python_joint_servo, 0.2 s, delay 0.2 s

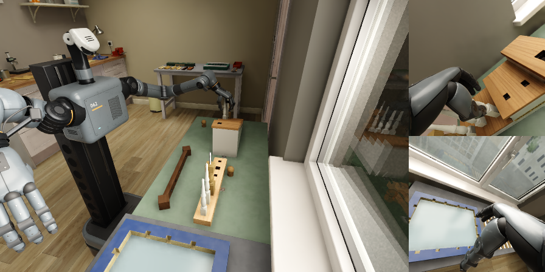R joints 43 134 -41 111 108 -54 34, 471 -546 383, 1 0 -100, 91 -42 0, 96, tips 17 -13 122, 29 106 123, 6 107 125, -18 107 121. L joints 11 64 4 107 52 -75 21, 583 472 207, 5 5 -100, -99 -9 -6, 36, tips 17 -20 123, 26 -73 125, 6 -73 125, -13 -40 67. Torso joints 575. Base. Camera 872 -683 703, -30 81 -50, 94 34 -2
right.servo_j([0.745, 2.340, -0.711, 1.940, 1.879, -0.950, 0.589])
right.gripper.move(0.096)
right.move_thumb(0.017, -0.013, 0.122)
right.move_index(0.029, 0.106, 0.123)
right.move_middle(0.006, 0.107, 0.125)
right.move_ring(-0.018, 0.107, 0.121)
left.servo_j([0.200, 1.122, 0.078, 1.859, 0.916, -1.306, 0.360])
left.gripper.move(0.036)
left.move_thumb(0.017, -0.020, 0.123)
left.move_index(0.026, -0.073, 0.125)
left.move_middle(0.006, -0.073, 0.125)
left.move_ring(-0.013, -0.040, 0.067)
torso.move(0.575)
base.move(0.000, 0.000, 0.000)

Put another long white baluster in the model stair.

right.servo_j([0.745, 2.342, -0.710, 1.942, 1.879, -0.951, 0.591])
right.move_index(0.029, 0.106, 0.124)
left.servo_j([0.205, 1.129, 0.101, 1.841, 0.957, -1.323, 0.341])
left.move_index(0.026, -0.074, 0.125)
left.move_ring(-0.013, -0.041, 0.067)
